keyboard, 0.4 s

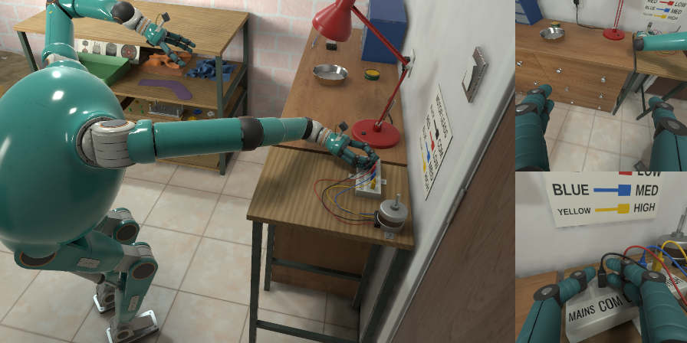R 372 744 963, 85 12 -51, -52 0 -86, 14, tips 0 -16 145, 12 15 146, -12 16 147. L -230 579 1315, 83 55 -7, -7 -3 -100, 126, tips 0 75 145, 12 -74 147, -12 -74 147. Base. Camera 797, 2 64 77, 100 -3 0

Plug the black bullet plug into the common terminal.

R> a23 r4 w13 z8 index 0 -1 0
